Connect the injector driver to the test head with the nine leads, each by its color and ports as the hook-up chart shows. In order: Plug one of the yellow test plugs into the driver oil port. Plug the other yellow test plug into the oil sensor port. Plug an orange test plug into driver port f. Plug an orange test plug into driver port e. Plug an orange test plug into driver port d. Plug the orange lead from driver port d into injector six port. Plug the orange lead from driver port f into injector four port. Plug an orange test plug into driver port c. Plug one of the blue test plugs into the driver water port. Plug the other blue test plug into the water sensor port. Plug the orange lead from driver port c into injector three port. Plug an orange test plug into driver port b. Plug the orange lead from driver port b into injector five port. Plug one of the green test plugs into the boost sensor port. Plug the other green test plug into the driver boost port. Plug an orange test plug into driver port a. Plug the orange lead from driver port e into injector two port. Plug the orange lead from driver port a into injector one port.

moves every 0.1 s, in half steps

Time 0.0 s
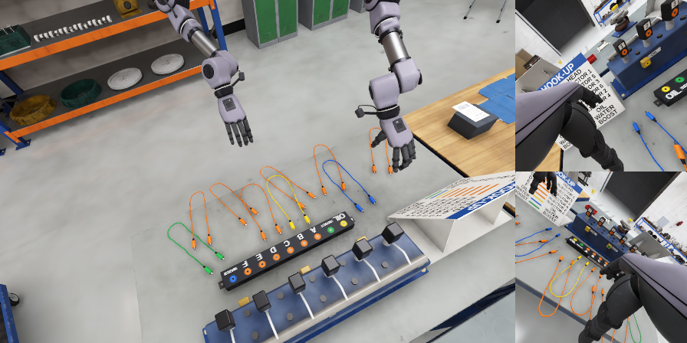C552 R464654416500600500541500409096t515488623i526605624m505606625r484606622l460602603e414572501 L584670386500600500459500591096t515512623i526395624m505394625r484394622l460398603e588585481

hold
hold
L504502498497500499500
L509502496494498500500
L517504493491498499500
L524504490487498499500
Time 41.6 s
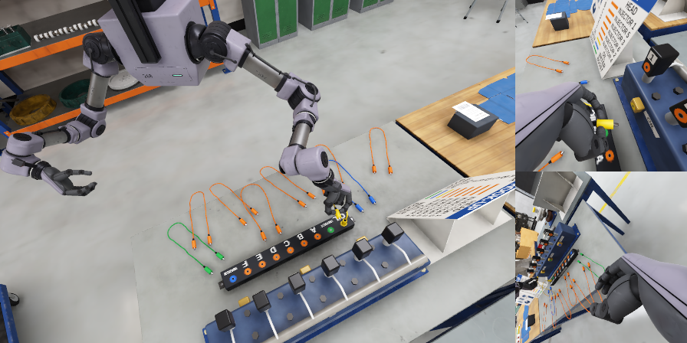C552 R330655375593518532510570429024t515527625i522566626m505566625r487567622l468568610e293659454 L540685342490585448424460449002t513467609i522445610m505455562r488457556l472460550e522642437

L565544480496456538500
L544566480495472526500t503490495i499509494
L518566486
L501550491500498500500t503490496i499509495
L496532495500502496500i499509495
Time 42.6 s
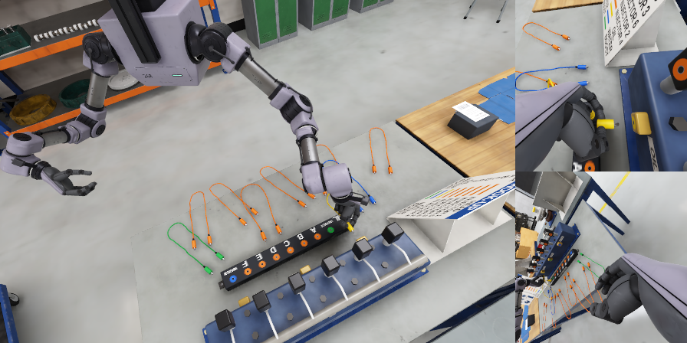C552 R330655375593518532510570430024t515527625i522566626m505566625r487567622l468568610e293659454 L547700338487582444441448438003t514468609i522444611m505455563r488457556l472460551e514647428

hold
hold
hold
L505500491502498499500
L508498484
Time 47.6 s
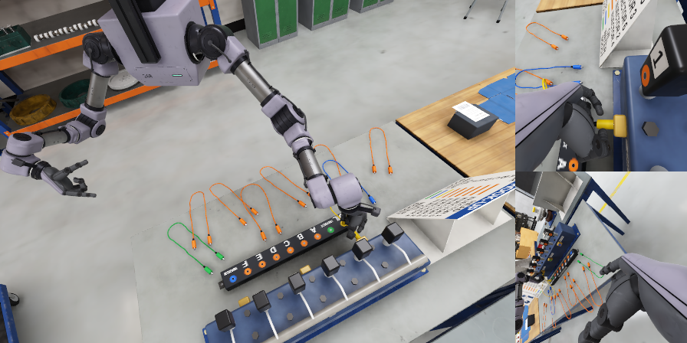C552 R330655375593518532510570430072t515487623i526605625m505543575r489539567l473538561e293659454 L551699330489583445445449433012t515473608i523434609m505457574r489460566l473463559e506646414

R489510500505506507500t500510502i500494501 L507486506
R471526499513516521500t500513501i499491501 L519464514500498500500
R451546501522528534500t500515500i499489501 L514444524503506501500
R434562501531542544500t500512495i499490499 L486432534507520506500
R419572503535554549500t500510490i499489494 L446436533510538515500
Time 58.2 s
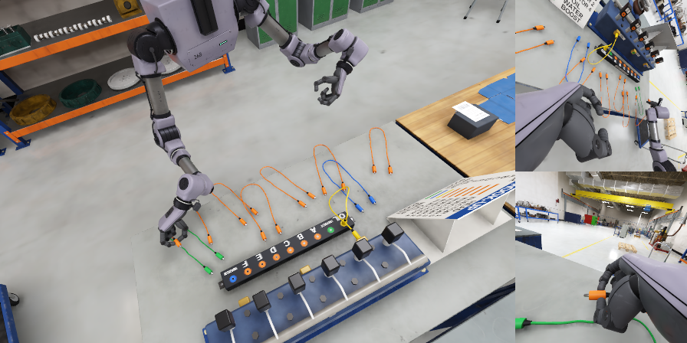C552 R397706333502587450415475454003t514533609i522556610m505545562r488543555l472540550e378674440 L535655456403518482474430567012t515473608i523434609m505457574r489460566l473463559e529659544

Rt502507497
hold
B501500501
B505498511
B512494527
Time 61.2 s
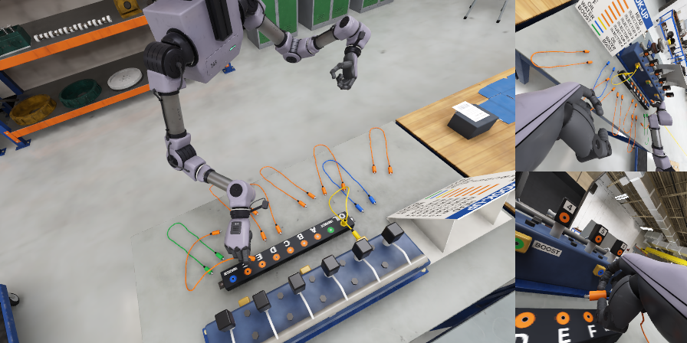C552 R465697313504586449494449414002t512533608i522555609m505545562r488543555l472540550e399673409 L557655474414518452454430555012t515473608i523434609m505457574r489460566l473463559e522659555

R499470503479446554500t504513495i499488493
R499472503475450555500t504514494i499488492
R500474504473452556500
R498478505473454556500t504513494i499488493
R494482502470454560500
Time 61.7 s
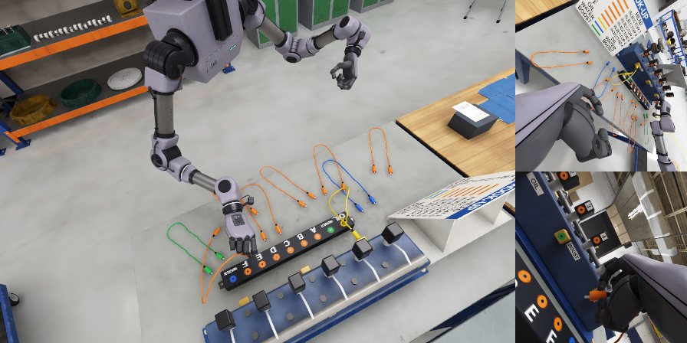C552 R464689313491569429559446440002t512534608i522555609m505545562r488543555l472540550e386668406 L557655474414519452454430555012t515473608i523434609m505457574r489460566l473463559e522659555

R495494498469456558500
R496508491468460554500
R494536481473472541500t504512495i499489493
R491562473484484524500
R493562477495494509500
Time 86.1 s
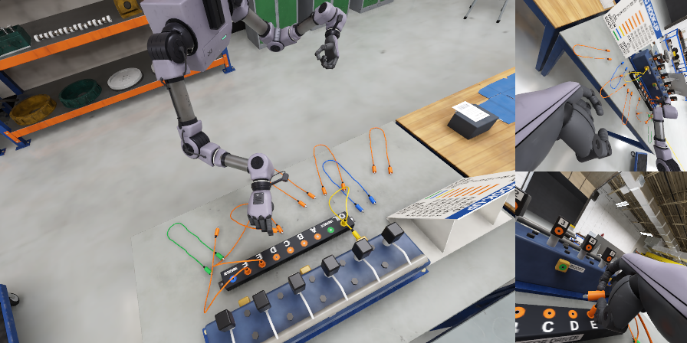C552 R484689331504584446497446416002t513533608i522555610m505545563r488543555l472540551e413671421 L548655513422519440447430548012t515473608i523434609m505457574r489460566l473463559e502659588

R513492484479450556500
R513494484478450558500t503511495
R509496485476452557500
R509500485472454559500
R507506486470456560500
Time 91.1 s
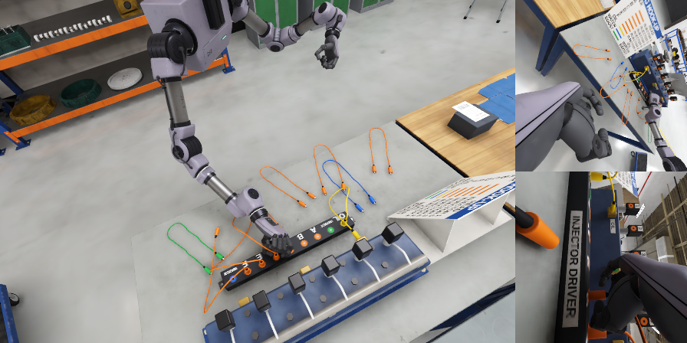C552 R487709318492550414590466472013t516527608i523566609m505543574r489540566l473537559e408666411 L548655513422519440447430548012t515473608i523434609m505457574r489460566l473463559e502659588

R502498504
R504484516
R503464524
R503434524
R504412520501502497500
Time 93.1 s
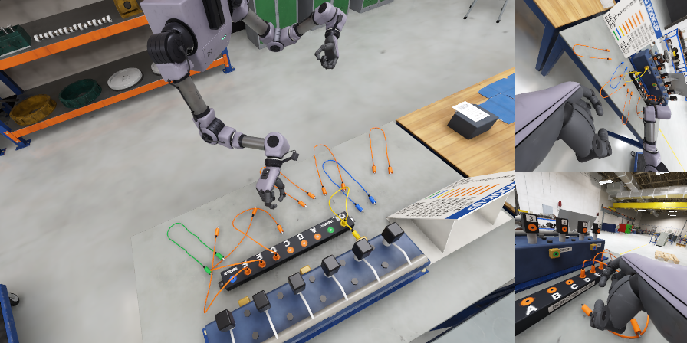C552 R491697363523583450431478431012t516527608i523566609m505543574r489540566l473537559e427677444 L548655513422518440447430548012t515473608i523434609m505457574r489460566l473463559e502659588

R504516574508566456500
R502516579506568461500
R501516577505566465500
R502512568503558471500
R502508553501544480500
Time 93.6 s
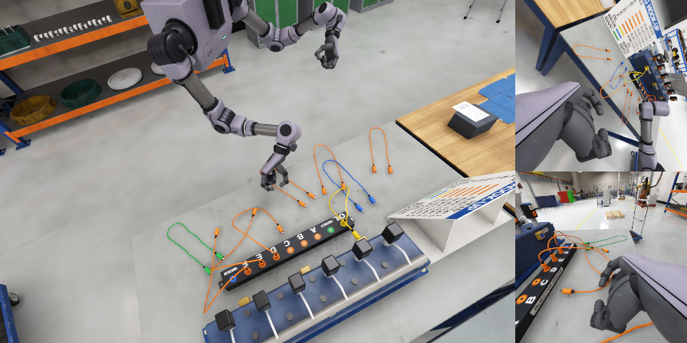C552 R491700381519578441402509480012t516527608i523566609m505543574r489540566l473537559e439675456 L548655513422518440447430548012t515473608i523434609m505457574r489460566l473463559e502659588

R500504528501524491500
hold
hold
hold
hold
hold
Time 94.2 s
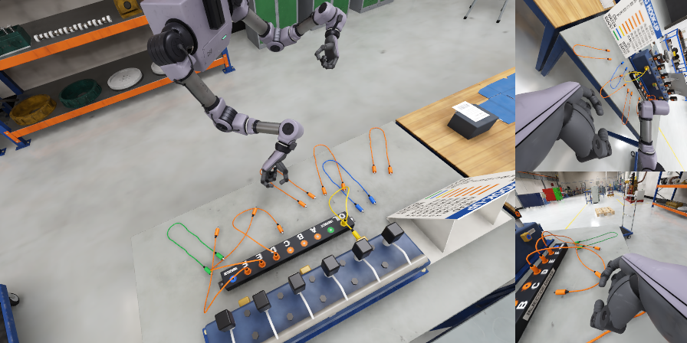C552 R491701384517578440402511486012t516527608i523566609m505543574r489540566l473537559e441674457 L548655513422518440447430548012t515473608i523434609m505457574r489460566l473463559e502659588

R500500500 B505499496
B518496486
B534492473
B545489464
B548489462
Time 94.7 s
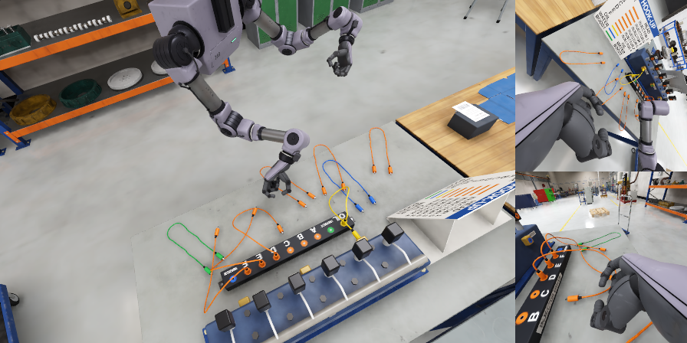C552 R493700369512578438401511494012t516527608i523566609m505543574r489540566l473537559e447674449 L560655493417518447451430552012t515473608i523434609m505457574r489460566l473463559e517659575

B542491467
B529494477
B513497490
hold
hold
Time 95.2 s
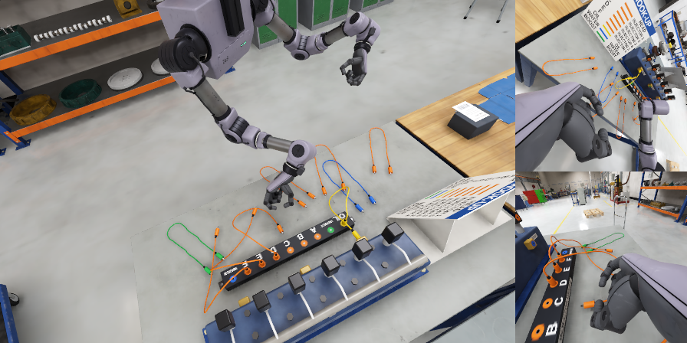C552 R493701359509578438401511500012t516527608i523566609m505543574r489540566l473537559e454674439 L567655479414518452454430555012t515473608i523434609m505457574r489460566l473463559e532659559

hold
hold
hold
hold
hold
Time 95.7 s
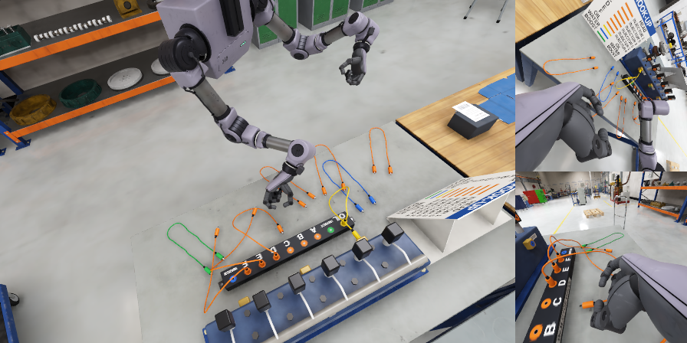C552 R493701359509578438401511500012t516527608i523566609m505543574r489540566l473537559e453674439 L567655479414518452454430555012t515473608i523434609m505457574r489460566l473463559e532659560

hold
R495524489505492502500
R491548478510484503500
R488560470510480504500
R491558471510480503500
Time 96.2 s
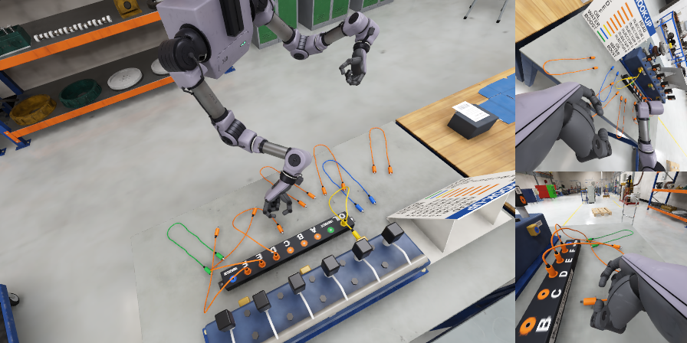C552 R491710355513582444401509489012t516527608i523566609m505543574r489540566l473537559e450675436 L567655479414518452454430555012t515473608i523434609m505457574r489460566l473463559e532659560

R491556471512480502500
R491554473510480503500
R492544480507486501500
R495532487
R498522494
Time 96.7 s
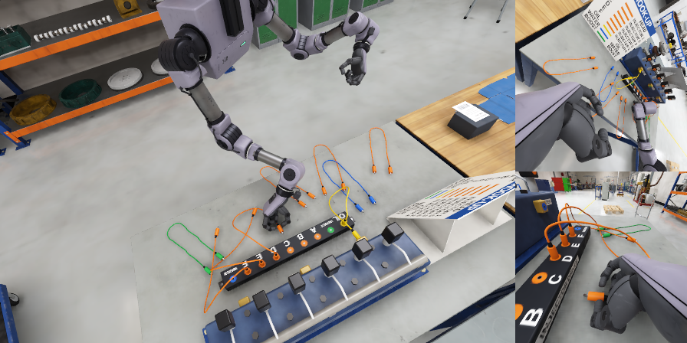C552 R490722350518585451403508479012t516527608i523566609m505543574r489540566l473537559e445676432 L567655479414518452454430555012t515473608i523434609m505457574r489460566l473463559e532659560

R501516497
R500510500
R500504500
Ri500498500
Rt500504500i500495500
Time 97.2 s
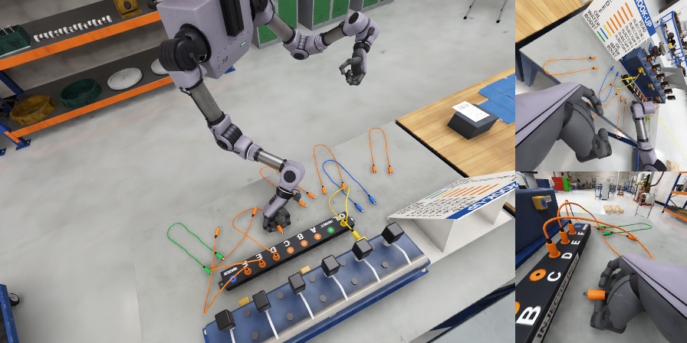C552 R490724349518585451403508479012t516528608i523565609m505543574r489540566l473537559e446676431 L567655479414518452454430555012t515473608i523434609m505457574r489460566l473463559e532659560

hold
Ri500495500
Rt500503500i500495500
Ri500495500
Rt499500500
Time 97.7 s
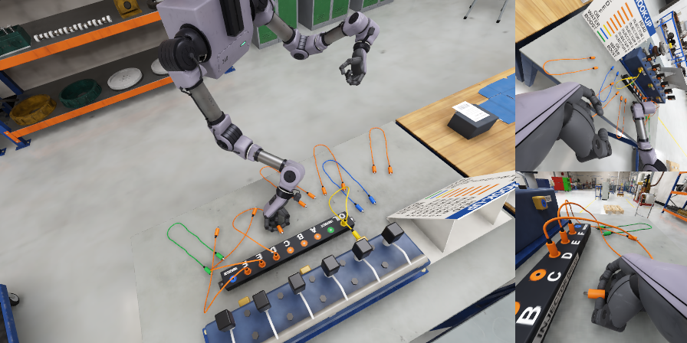C552 R490724349518585451403508479004t516532608i522558610m505543574r489540566l473537559e446676431 L567655479414518452454430555012t515473608i523434609m505457574r489460566l473463559e532659560

Rt500506497i499493496m500500498r500500499
Rt502515493i499485491m500500497r500500497l500500498
Rt503522489i498481486m500500497
Rm500500497r500500497l500500497
Ri499482488m500500497r500500497
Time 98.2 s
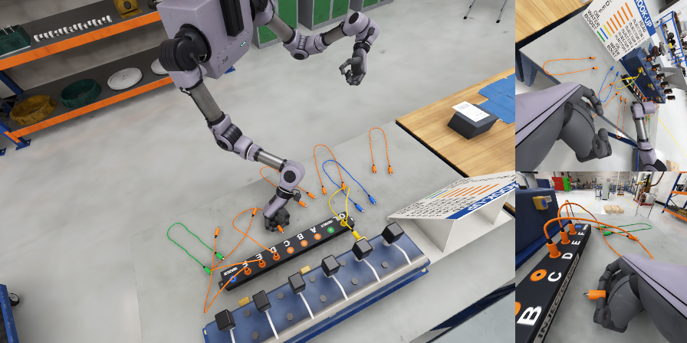C552 R490724349518585451403508478001t514533608i522555609m505543571r489540563l473538557e446676431 L567655479414518452454430555012t515473608i523434609m505457574r489460566l473463559e532659560

Rm500500497l500500498
Rm500500497r500500497l500500498
Rm500500497r500501497l500500498
R499502507t505519491i499483489m500500497l500500498
R499494529m500500497r500501497l500501498
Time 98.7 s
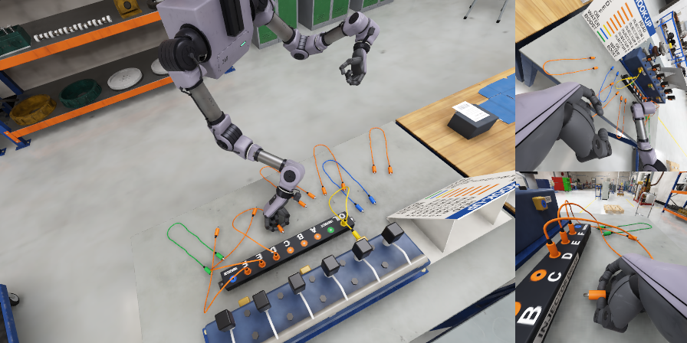C552 R490723350518585451403509479001t513533608i522555609m505544566r488541558l473538554e445676432 L567655479414518452454430555012t515473608i523434609m505457574r489460566l473463559e532659560

R501478549t505518491m500500497r500501498l500501498
R501440549t504516492i499485491m500501498r500501498l500501498
R496404532498500501500t504512494i499489493m500501498r500501499
R488384507t504513494i499488493m500501499r500501499l500501499
R479382485i499487492
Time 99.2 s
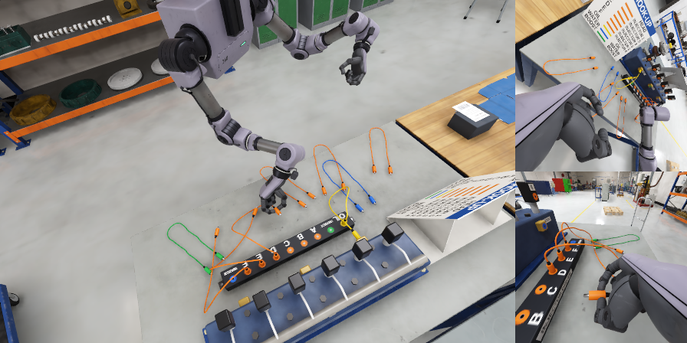C552 R488703358519585451403509478002t513533608i522555609m505545563r488543556l472539551e445677440 L567655479414518452454430555012t515473608i523434609m505457574r489460566l473463559e532659560

R470402454t504514493l500501499
R463424424498500501500l500501499
R454456402t504511495i499489494
R450478393t503507497i499493496
R447488390502502499500t503506497i499494497
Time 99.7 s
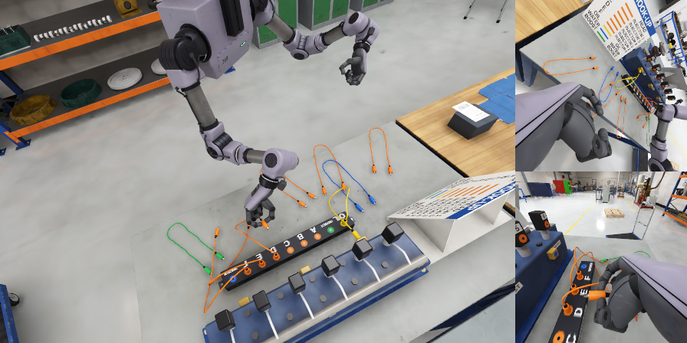C552 R477689336518585450403508478003t513533608i522555609m505545563r488543555l472540550e438675419 L567655479414518452454430555012t515473608i523434609m505457574r489460566l473463559e532659560

R445486391506504498500t503508497i499493496
R442480394506506498500t503510496i499492495
R436472396507508495500t503512495i499490494
R433462404508508493500t503513494i499489493
R431456409510506492500t504514494i499488493
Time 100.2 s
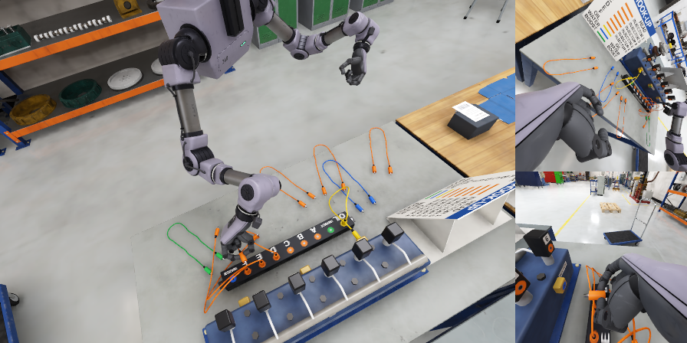C552 R461682308519587455402514485002t513533608i522555609m505545563r488543555l472540550e424663392 L567655479414518452454430555012t515473608i523434609m505457574r489460566l473463559e532659560

R428452413511506491500
R428452413513508488500
R444470419510508487500
R461494430508506488500
R488516453
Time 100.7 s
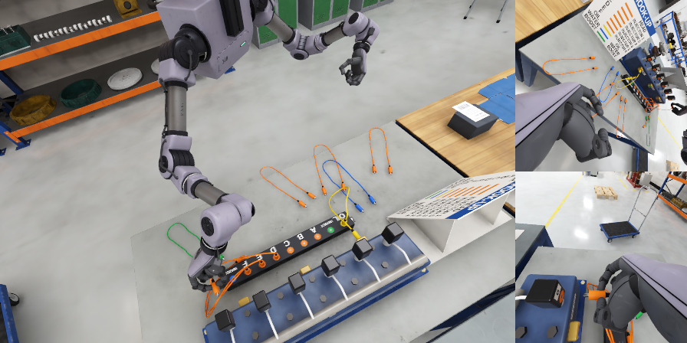C552 R446675287526589462403525493002t513533608i522555609m505545563r488543555l472540550e414646375 L567655479414518452454430555012t515473608i523434609m505457574r489460566l473463559e532659560

R507526474t503512494i499489493
R513524490
R509514496
R504506498t503510495i499491494
Rt503507497i499494496
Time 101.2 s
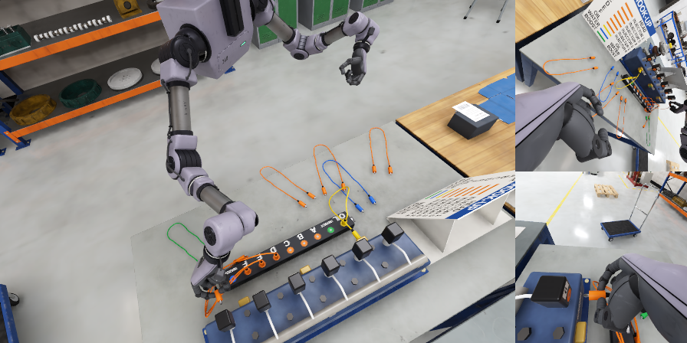C552 R448679285526589462403525493002t513533608i522555609m505545563r488543555l472540550e420646375 L567655479414518452454430555012t515473608i523434609m505457574r489460566l473463559e532659560

Rt503506498i499495497
Ri499494497
Rt503507497
hold
Ri499493496
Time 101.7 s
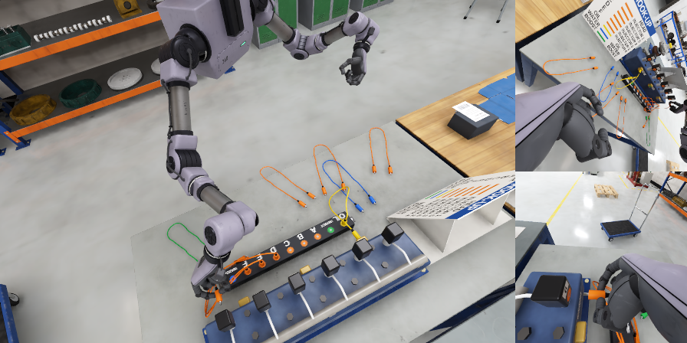C552 R448679285526589461403525492003t514533608i522556610m505545563r488543555l472540550e420647375 L567655479414518452454430555012t515473608i523434609m505457574r489460566l473463559e532659560

hold
hold
hold
hold
Rt501508497
hold
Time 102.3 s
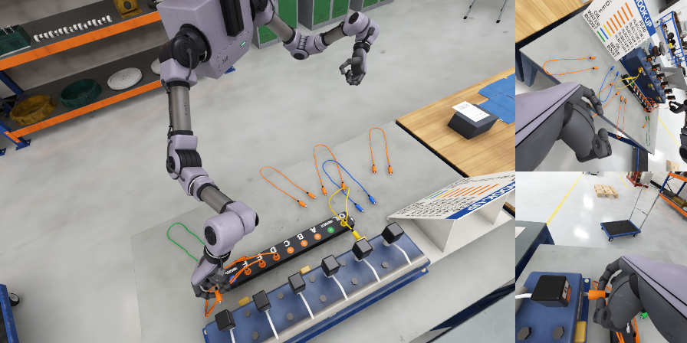C552 R448679285526589461403525492003t514533608i522556610m505545563r488543555l472540550e420647375 L567655479414518452454430555012t515473608i523434609m505457574r489460566l473463559e532659560

hold
hold
hold
hold
hold
hold
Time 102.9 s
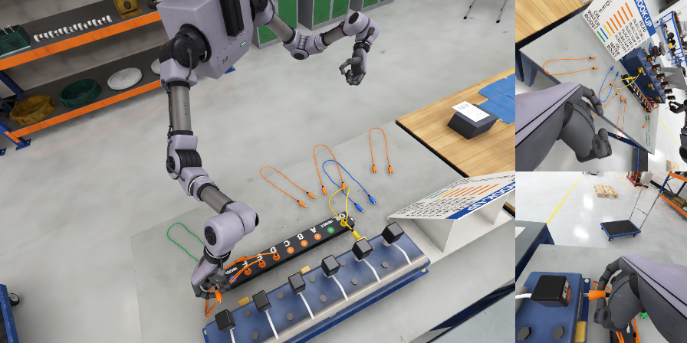C552 R448679285526589461403525492003t513533608i522556610m505545563r488543555l472540550e420647375 L567655479414518452454430555012t515473608i523434609m505457574r489460566l473463559e532659560

R503498492502498499500
R507498484
R511496478503496501500
R510498481
R508498484
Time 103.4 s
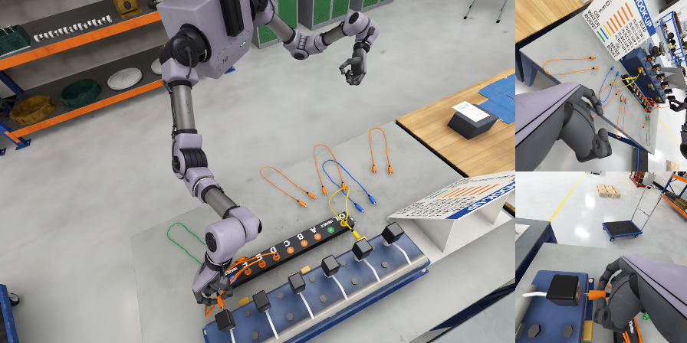C552 R450679281526589464404525491003t513533608i522556610m505545563r488543555l472540550e425645373 L567655479414519452454430555012t515473608i523434609m505457574r489460566l473463559e532659560

R506498487500502500500i500491495
R506498487501506502500t503510496i499490495
R506498489501512502500
R510496487501514502500t503511495i499489494
R509496485503514501500t504513494i499487492
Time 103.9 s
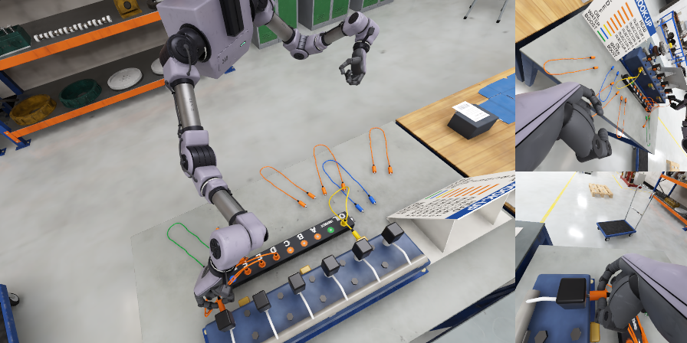C552 R451678278522590463403523500002t512534608i522555609m505545563r488543555l472540550e434641372 L567655480414518452454430555012t515473608i523434609m505457574r489460566l473463559e532659560

R510496483502516499500t505515493i499486491
R512496482500516500500t506517492i499484489
R512494482500510500500t508518491i499482487
R513494484500504500500t509519491i498480486
hold
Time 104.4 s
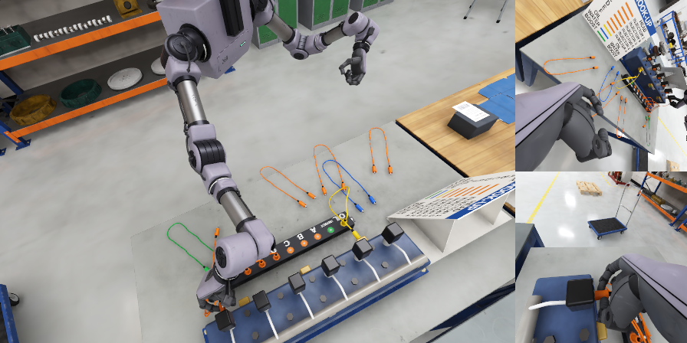C552 R452679276518591463403523509000t509536607i522556610m505545563r488543555l472540550e444634370 L566655480414518452454430555012t515473608i523434609m505457574r489460566l473463559e532659560

R506494489498502501500
Rt510518490
hold
hold
R500498496497482497500t508514493i499484489
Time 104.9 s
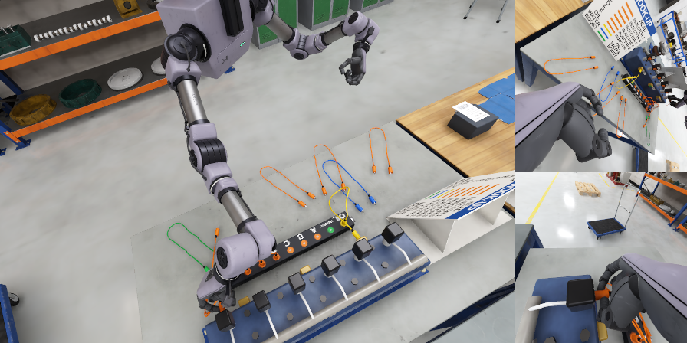C552 R452679276518591463403523509000t509536607i522556610m505545563r488543555l472540550e445633369 L567655480414519452454430555012t515473608i523434609m505457574r489460566l473463559e532659560

R496500502494468496500t503505498i500494497
R496500506495474498500t499500500i500500501
R498500505t499500500i500501500
Rt499500499
Ri500501499
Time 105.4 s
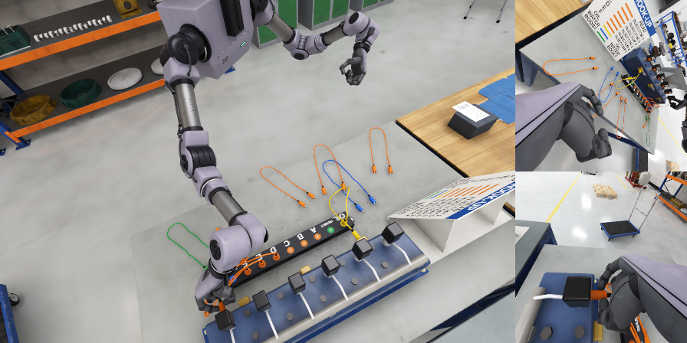C552 R452678277525590463403524494003t509534608i522558610m505545563r488543555l472540550e434641372 L567655479414519452454430555012t515473608i523434609m505457574r489460566l473463559e532659560

Rt500498499i500502499
Rt502493500i501508499m500499503r500499503l500499503
Rt504491501i501509499m500499506r500498506l500499504
Rt505494501i500506500m500500507r500498507l500499504
R498494501t504499501i500501501m500500506r500498506l500499505
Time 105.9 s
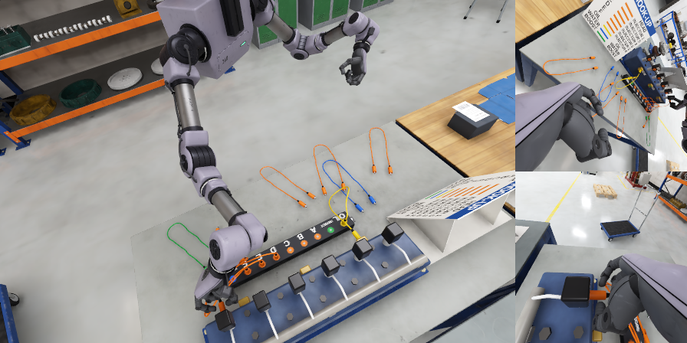C552 R452678277525590463403524494015t513526608i523566609m505544569r489541562l473539554e434641372 L567655479414518452454430555012t515473608i523434609m505457574r489460566l473463559e532659560

R494472502t503500500i500500501m500500506r500499505l500499504
R487448505502498499500l500499504
R473438513511486500500t501500500
R463444519520468503500
R462468518530450505500
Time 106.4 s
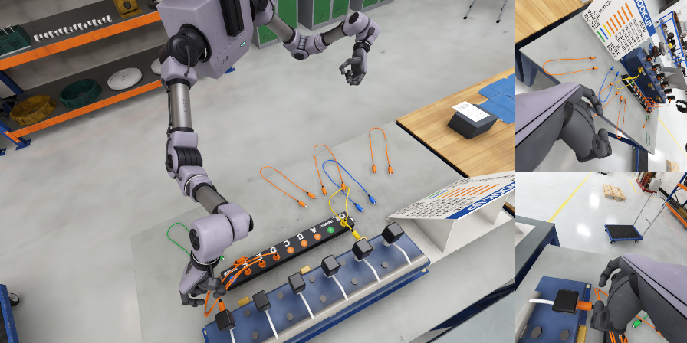C552 R446666281528593476405524481014t515526608i523566610m505544574r489540566l473538559e424639369 L567655479414518452454430555012t515473608i523434609m505457574r489460566l473463559e532659560

R467490514538436504500
R470504512539430499500
R470508512535428497500
R471510514530428494500
R472512516529426491500
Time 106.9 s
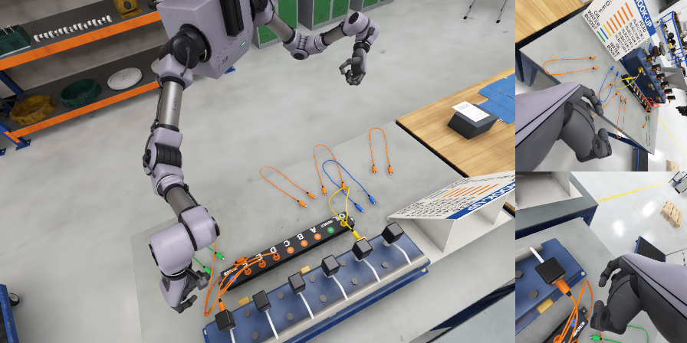C552 R438668286528593526433538436014t515526608i523566610m505544574r489540566l473538559e411631366 L567655479414518452454430555012t515473608i523434609m505457574r489460566l473463559e532659560

R472514516525426488500
R472516516522424485500
R473516518517426482500
R471516518513426480500
R471518518509426475500
